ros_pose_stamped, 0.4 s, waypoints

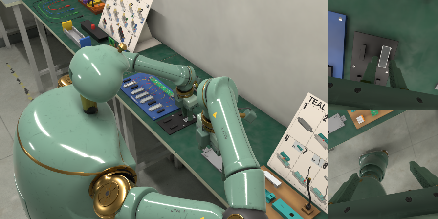R 346 -224 329, 0 0 -100, 0 -100 0, 110. L 523 280 33, 9 1 -100, 18 -98 1, 25. Base. Camera -13 -796 1041, 29 72 -63, 91 -40 -4
right_pose: {position: {x: 0.3459, y: -0.2236, z: 0.3286}, orientation: {x: -1.000, y: 0.000, z: 0.001, w: 0.000}}
right_gripper: {position: 0.1100}
left_pose: {position: {x: 0.5227, y: 0.2800, z: 0.0328}, orientation: {x: -0.995, y: -0.090, z: -0.045, w: 0.001}}
left_gripper: {position: 0.0254}
base: {forward: 0.0000, left: 0.0000, turn_left: 0.000}

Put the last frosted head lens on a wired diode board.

right_pose: {position: {x: 0.3455, y: -0.2237, z: 0.3287}, orientation: {x: -1.000, y: 0.000, z: 0.000, w: 0.000}}
left_pose: {position: {x: 0.5226, y: 0.2802, z: 0.0237}, orientation: {x: -0.995, y: -0.090, z: -0.045, w: 0.001}}
base: {forward: 0.0001, left: 0.0000, turn_left: 0.000}
